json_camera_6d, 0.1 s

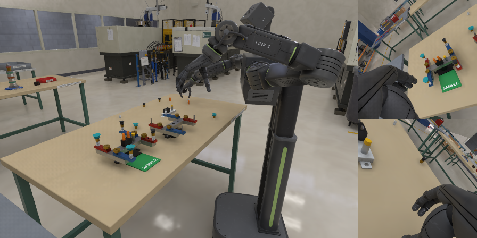R 53 -177 1725, -1 94 35, -100 -2 3, 40, tips 13 13 105, 20 66 105, 6 66 105, -8 34 55, -18 33 50. L 52 -103 750, 0 93 36, 98 7 -19, 81, tips 13 10 103, 18 -89 104, 3 -89 105, -11 -90 102, -24 -88 86. Base. Camera 521, 0 -93 -36
{"right": {"position": [0.053, -0.177, 1.725], "rotation": [-0.031, 0.346, -0.938, -0.999, -0.017, 0.027], "gripper": 0.040, "thumb": [0.013, 0.013, 0.105], "index": [0.020, 0.066, 0.105], "middle": [0.006, 0.066, 0.105], "ring": [-0.008, 0.034, 0.055], "little": [-0.018, 0.033, 0.050]}, "left": {"position": [0.052, -0.103, 0.750], "rotation": [0.202, -0.352, 0.914, 0.979, 0.069, -0.190], "gripper": 0.081, "thumb": [0.013, 0.010, 0.103], "index": [0.018, -0.089, 0.104], "middle": [0.003, -0.089, 0.105], "ring": [-0.011, -0.090, 0.102], "little": [-0.024, -0.088, 0.086]}, "base": [0.000, 0.000, 0.000]}

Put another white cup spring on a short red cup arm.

{"right": {"position": [0.073, -0.191, 1.786], "rotation": [-0.030, 0.354, -0.935, -1.000, -0.017, 0.026], "gripper": 0.040, "thumb": [0.013, 0.013, 0.105], "index": [0.020, 0.067, 0.105], "middle": [0.006, 0.066, 0.105], "ring": [-0.008, 0.034, 0.055], "little": [-0.018, 0.033, 0.049]}, "left": {"position": [0.052, -0.104, 0.749], "rotation": [0.202, -0.353, 0.914, 0.979, 0.069, -0.189], "gripper": 0.081, "thumb": [0.013, 0.010, 0.103], "index": [0.018, -0.089, 0.104], "middle": [0.003, -0.089, 0.105], "ring": [-0.011, -0.090, 0.102], "little": [-0.024, -0.088, 0.086]}, "base": [0.000, 0.000, 0.000]}
